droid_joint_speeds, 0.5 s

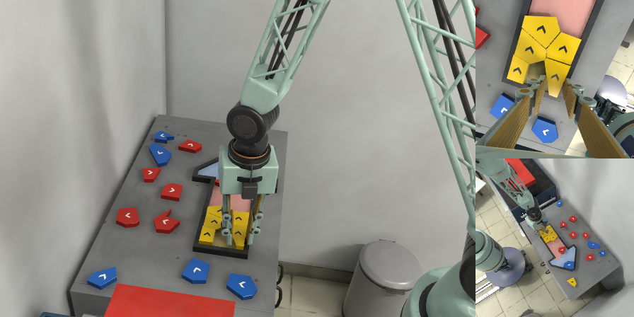R joints 21 28 137 -4 15 59, 512 -187 48, 0 -2 -100, -97 -24 0, 36. Torso joints 149. Base. Camera 469 628 886, 6 -80 -60, -99 -14 8

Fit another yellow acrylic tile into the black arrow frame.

[0.00, 0.02, 0.00, 0.00, -0.01, -0.02, 0.71, 0.000, 0.000, 0.000, 0.000]
